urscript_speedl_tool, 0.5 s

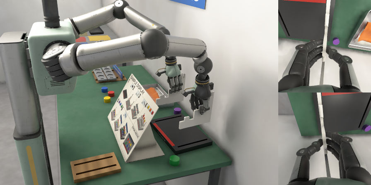R 290 592 1066, 9 99 14, -39 -9 92, 2, tips 0 -11 144, 23 9 147, 0 9 147, -23 9 147. L 193 591 1295, 15 99 0, -37 6 93, 2, tips 0 10 145, 23 -10 146, 0 -10 146, -23 -10 146. Base. Camera 1617, 0 43 90, 100 -1 0

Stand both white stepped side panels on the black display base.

speedl(in_tool([0.017, -0.011, 0.128, 0.00, 0.00, 0.00]), a=5) # right
rq_move(255) # right
set_thumb([0.000, 0.000, 0.000]) # right
set_index([0.000, 0.000, 0.000]) # right
set_middle([0.000, 0.000, 0.000]) # right
set_ring([0.000, 0.000, 0.000]) # right
speedl(in_tool([0.018, 0.008, 0.128, 0.00, 0.00, 0.00]), a=5) # left
rq_move(255) # left
set_thumb([0.000, 0.000, 0.000]) # left
set_index([0.000, 0.000, 0.000]) # left
set_middle([0.000, 0.000, 0.000]) # left
set_ring([0.000, 0.000, 0.000]) # left
set_base([0.000, 0.000, 0.000])
